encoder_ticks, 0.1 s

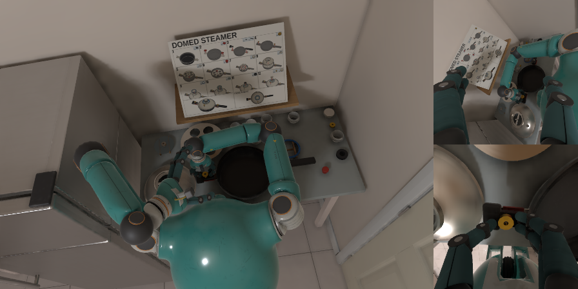R joints 98 28 -69 107 -91 95 3, 347 46 947, -2 -1 -100, 13 -99 1, 31, tips 0 -25 146, 12 24 147, -12 23 147. L joints 160 48 -24 117 -68 110 -48, 103 10 1434, 70 -55 -45, -67 -29 -68, 126, tips 0 75 145, 12 -74 147, -12 -74 147. Torso joints 460. Base. Camera -279 -93 2178, 53 5 -85, -11 -99 -12
3167,2362,1266,3271,1017,3128,2078,31,0,-25,146,12,24,147,-12,23,147,3869,2599,1780,3380,1277,3296,1504,126,0,75,145,12,-74,147,-12,-74,147,460,0,0,2048

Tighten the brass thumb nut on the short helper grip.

3167,2365,1265,3278,1015,3123,1770,31,0,-24,146,12,23,147,-12,23,147,3870,2599,1780,3380,1277,3296,1504,126,0,75,145,12,-74,147,-12,-74,147,460,0,0,2048
